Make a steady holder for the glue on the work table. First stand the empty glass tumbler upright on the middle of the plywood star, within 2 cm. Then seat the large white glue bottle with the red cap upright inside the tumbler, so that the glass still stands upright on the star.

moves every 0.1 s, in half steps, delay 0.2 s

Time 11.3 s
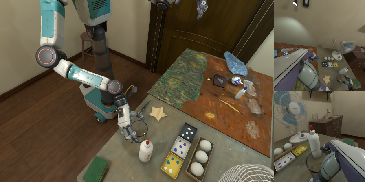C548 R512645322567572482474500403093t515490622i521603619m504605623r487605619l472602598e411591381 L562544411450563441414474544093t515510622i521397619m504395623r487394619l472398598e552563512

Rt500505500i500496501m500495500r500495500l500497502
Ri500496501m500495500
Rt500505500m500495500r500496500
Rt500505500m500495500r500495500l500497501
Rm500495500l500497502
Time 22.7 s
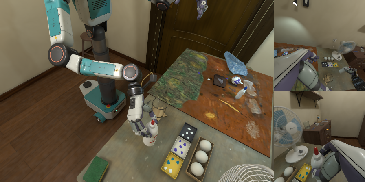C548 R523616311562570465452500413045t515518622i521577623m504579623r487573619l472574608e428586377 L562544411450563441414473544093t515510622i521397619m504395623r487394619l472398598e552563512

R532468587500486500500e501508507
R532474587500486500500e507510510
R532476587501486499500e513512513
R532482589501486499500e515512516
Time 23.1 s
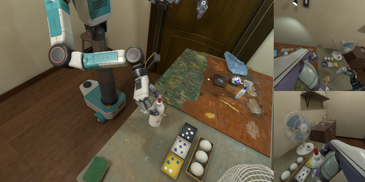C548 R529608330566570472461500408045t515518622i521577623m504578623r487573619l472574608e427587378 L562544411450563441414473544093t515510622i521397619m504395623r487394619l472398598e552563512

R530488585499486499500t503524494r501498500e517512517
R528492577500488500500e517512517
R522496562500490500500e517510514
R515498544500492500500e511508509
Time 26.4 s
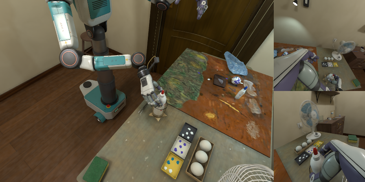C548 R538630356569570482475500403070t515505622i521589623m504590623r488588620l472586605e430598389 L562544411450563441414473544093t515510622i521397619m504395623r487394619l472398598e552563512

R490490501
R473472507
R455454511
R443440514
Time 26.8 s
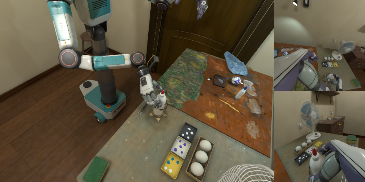C548 R538630357569570482475500403077t515502622i521593622m504594623r488593620l472593603e429598389 L562544411450563441414473544093t515510622i521397619m504395623r487394619l472398598e552563512

R438436516e445484475
R435434516e445478475
R438438516e449480480
R446444514e458482483
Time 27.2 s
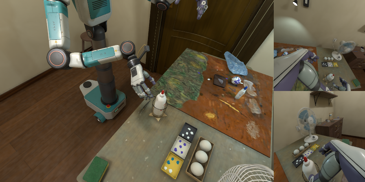C548 R524616360569570482475500403077t515502622i521593622m504594623r488593620l472593603e418596385 L562544411450563441414473544093t515510622i521397619m504395623r487394619l472398598e552563512

R463462511e472488488
R484482504e489494494
hold
hold
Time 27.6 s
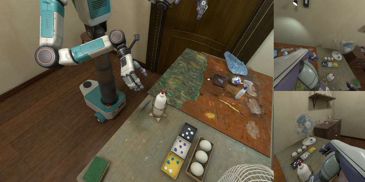C548 R514606363569570482475500403077t515502622i521593622m504594623r488593620l472593603e409592382 L562544411450563441414473544093t515510622i521397619m504395623r487394619l472398598e552563512

hold
hold
hold
hold
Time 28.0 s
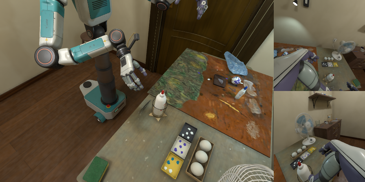C548 R514606362569570482475500403077t515502622i521593622m504594623r488593620l472593603e409592381 L562544411450563441414473544093t515510622i521397619m504395623r487394619l472398598e552563512

hold
hold
hold
hold
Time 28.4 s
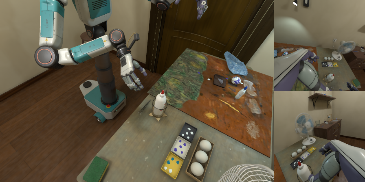C548 R514606362569570482475500403077t515502622i521593622m504594623r488593620l472593603e409592381 L562544411450563441414474544093t515510622i521397619m504395623r487394619l472398598e552563512

done
